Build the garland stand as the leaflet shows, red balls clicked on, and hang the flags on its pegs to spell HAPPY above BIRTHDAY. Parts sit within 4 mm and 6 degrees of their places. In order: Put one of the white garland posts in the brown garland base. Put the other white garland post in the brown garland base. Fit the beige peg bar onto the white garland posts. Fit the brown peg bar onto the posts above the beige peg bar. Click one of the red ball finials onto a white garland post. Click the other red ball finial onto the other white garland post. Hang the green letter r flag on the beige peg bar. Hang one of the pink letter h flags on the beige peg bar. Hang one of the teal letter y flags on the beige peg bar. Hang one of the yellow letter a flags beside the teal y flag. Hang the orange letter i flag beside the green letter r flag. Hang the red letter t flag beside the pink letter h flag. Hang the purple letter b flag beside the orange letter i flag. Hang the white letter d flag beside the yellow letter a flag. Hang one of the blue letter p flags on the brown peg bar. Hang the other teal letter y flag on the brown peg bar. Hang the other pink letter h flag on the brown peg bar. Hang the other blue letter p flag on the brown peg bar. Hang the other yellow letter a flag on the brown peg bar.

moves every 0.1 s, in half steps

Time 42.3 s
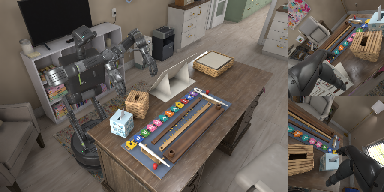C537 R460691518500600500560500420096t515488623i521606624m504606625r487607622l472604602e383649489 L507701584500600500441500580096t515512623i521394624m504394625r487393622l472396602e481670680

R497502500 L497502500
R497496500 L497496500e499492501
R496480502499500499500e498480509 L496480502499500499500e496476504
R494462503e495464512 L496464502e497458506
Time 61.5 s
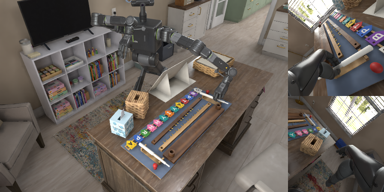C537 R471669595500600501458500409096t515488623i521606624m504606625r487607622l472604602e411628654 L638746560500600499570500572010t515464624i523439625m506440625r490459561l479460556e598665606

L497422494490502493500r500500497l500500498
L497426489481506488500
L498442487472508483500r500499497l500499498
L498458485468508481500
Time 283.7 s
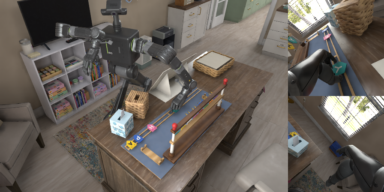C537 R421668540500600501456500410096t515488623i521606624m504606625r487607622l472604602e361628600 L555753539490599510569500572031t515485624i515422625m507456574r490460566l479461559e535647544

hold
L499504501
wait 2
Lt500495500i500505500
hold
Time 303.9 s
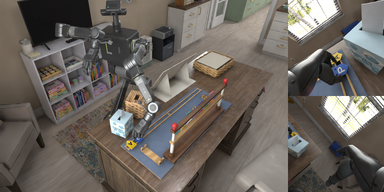C537 R420668540500600501456500410096t515488623i521606624m504606625r487607622l472604602e361628600 L489747471490599510569500572031t515485624i515422625m507457574r490460566l479461559e482656535

hold
L499512501
L500524503e494518500
L500528503e492524500
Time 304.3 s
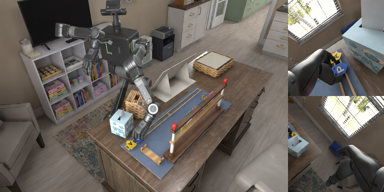C537 R420668540500600501456500410096t515488623i521606624m504606625r487607622l472604602e361628600 L489750471490599510569500572031t515485624i515422625m507457574r490460566l479461559e482658535

L497526503e492522500
L499522501
L500518503
hold
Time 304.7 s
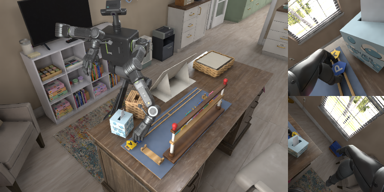C537 R420669540500600501456500410096t515488623i521606624m504606625r487607622l472604602e361628600 L489754471490599510569500572031t515485624i515422625m507457574r490460566l479461559e482663535

hold
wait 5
Lt500495500i500505500
hold
Lt500495500i500505500
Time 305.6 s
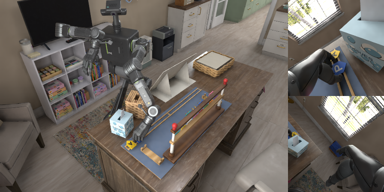C537 R420669540500600501456500410096t515488623i521606624m504606625r487607622l472604602e361628600 L489754471490599510569500572028t515483624i515424625m507457574r490460566l479461559e482663535

Lt500498500i501503500
Lt500494499i501507499m500500498r500500498l500499499
Lt500489498i501511498m500500497r500500497l501500497
L500488503i501511498m500500497l501500497
L503468503499500499500t501488498i501512498m500500497r500500497l501500497
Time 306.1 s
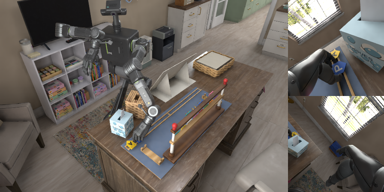C537 R420669540500600501456500410096t515488623i521606624m504606625r487607622l472604602e361628600 L489754471490599510569500572026t515482624i515426625m507457572r490460564l479461557e482662535

L519446506493500493500m500500497r500500497
L544432514484500482500m500500497r500500497l500500498
L573428521475500471500m500500497r500500497l500500498
L593434526467500465500
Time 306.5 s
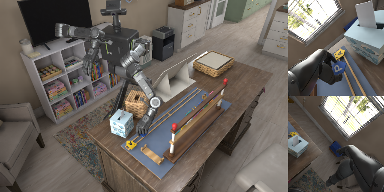C537 R420668540500600501456500410096t515488623i521606624m504606625r487607622l472604602e361628600 L499740472501600498569500572026t515482624i515426625m507457567r490460560l479461554e478649537

L602440528464500462500m500500497r500499497l500499498
L607442528462500459500
L604442528462500459500
L609444530463500458500m500499498r499499499l500499499
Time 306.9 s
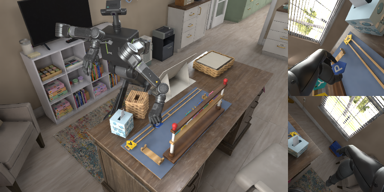C537 R420669540500600501456500410096t515488623i521606624m504606625r487607622l472604602e362628600 L522727477529591471569501572026t515482624i515426625m507457565r491459557l479460552e475639541

L606444527464500459500
L606446527464500459500
L606446527463500460500m500499499r500499499l500499499
L606448527463502460500e536510487
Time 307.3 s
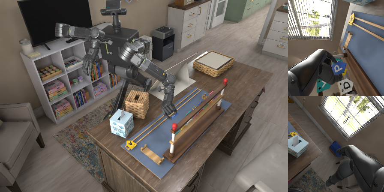C537 R420669540500600501456500410096t515488623i521606624m504606625r487607622l472604602e362628600 L545714481552569450569500572026t515482624i515426625m507455563r490458556l478459551e477641540

L596454523467500465500e558480493
L580462519473500470500e566468499
L559472516478500477500e548484498
L540480513485500484500
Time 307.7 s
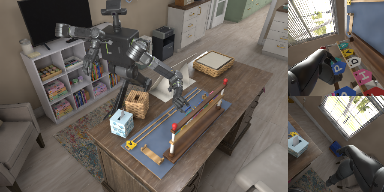C537 R421669540500600501456500410096t515488623i521606624m504606625r487607622l472604602e361628600 L563705484565545438569500572027t515482624i515426625m507455562r490458556l478458551e489638538

L523488508491500489500
L510494504
hold
hold
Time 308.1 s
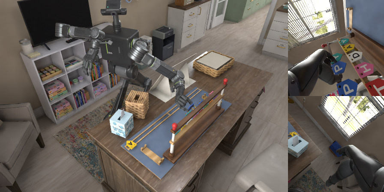C537 R420669540500600501456500410096t515488623i521606624m504606625r487607622l472604602e361628600 L567703485567539436569500572027t515482624i515426625m507455562r490458556l478458551e490639538

hold
L500502500
L503502497501502501500
L506502497
L506500497
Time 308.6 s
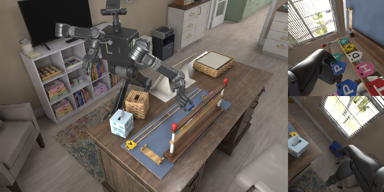C537 R420669540500600501456500410096t515488623i521606624m504606625r487607622l472604602e361628600 L567703484566540436570500572027t515482624i515426625m507455562r490458556l478458551e491640537

L504502498
L503502500
L503502500
L504500498
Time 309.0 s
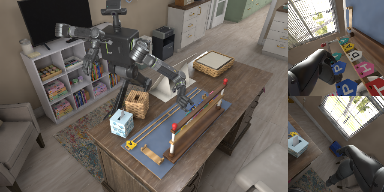C537 R420669540500600501456500410096t515488623i521606624m504606625r487607622l472604602e361628600 L568703483566540436570500572027t515482624i515426625m507455562r490458556l478458551e492640537

L504500498
L504502498
hold
hold
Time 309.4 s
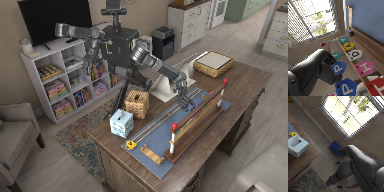C537 R420669540500600501456500410096t515488623i521606624m504606625r487607622l472604602e361628600 L569704483566540436570500572027t515482624i515426625m507455562r490458556l478458551e493641537

hold
L501500499
L505500494
L508502494
